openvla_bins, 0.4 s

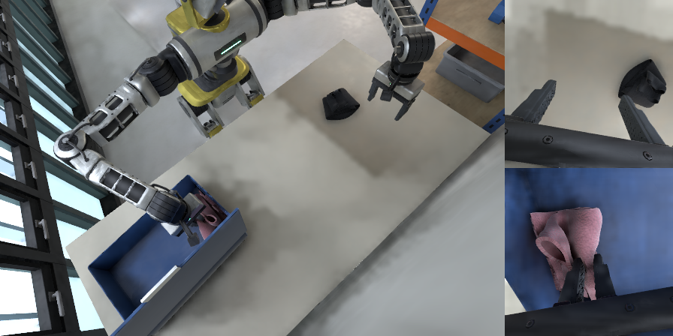R -164 157 857, 20 32 93, -67 74 -11, 14. L 380 -178 816, 10 42 90, -64 -67 38, 85. Base. Camera 883, -11 -42 -90

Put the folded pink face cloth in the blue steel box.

98 169 135 143 141 120 18 128 128 128 128 128 128 198 128 128 128
